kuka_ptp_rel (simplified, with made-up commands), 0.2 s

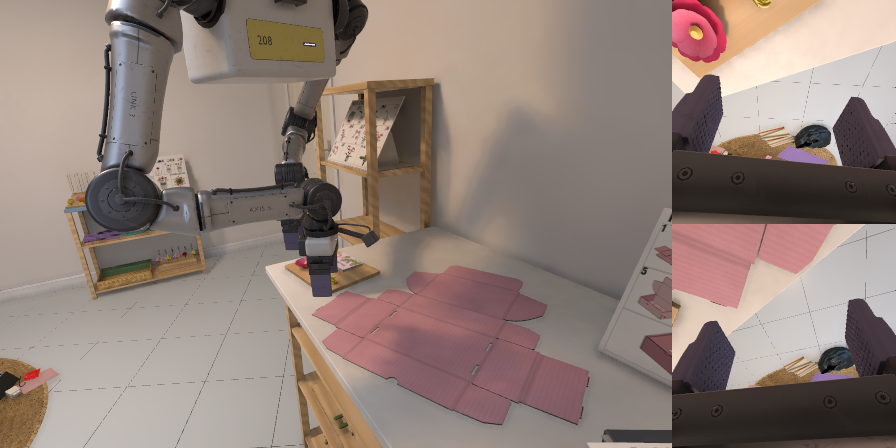R joints 4 26 -62 109 16 -87 28, 228 -87 949, 0 0 -100, 59 -81 -1, 94. L joints -46 9 -44 113 -25 -75 82, -7 42 948, 0 0 -100, 59 -81 0, 94. Torso joints 654. Base. Camera 721 -565 1293, -65 69 -31, 74 67 -7

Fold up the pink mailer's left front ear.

R: PTP_REL {A1 0.05, A2 -0.08, A3 0.00, A4 -0.06, A5 0.00, A6 -0.01, A7 -0.01}
L: PTP_REL {A1 0.02, A2 0.05, A3 0.05, A4 0.06, A5 0.05, A6 -0.03, A7 -0.03}
SET_base({forward 30.8, left -13.5, turn_left 6.88})
